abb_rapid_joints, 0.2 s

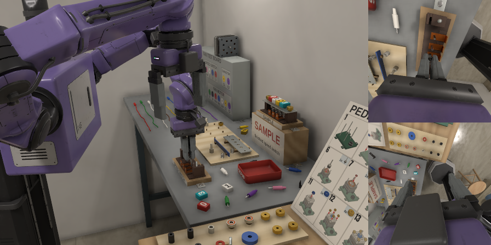R joints 155 54 53 110 87 121 -126, 410 -246 313, 1 0 -100, -76 -65 0, 94. L joints 117 28 58 116 84 75 -17, 412 71 52, 0 0 -100, -95 -30 0, 10. Torso joints 698. Base. Camera 441 -968 545, -3 94 -35, 100 1 -6
T_ROB_R: MoveAbsJ [155.3,54.3,53.2,109.9,86.5,121.1,-125.6], vmax, fine, tool0;
T_ROB_R: g_MoveTo 94.0;
T_ROB_L: MoveAbsJ [117.2,28.2,57.6,115.5,84.0,75.2,-16.8], vmax, fine, tool0;
T_ROB_L: g_MoveTo 10.4;
Set_torso [697.7];
Set_base [0.0,0.0,0.0];

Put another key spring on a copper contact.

T_ROB_L: MoveAbsJ [115.8,27.7,56.8,115.3,82.9,73.9,-15.7], vmax, fine, tool0;
T_ROB_L: g_MoveTo 5.9;
Set_base [-0.1,0.0,0.0];
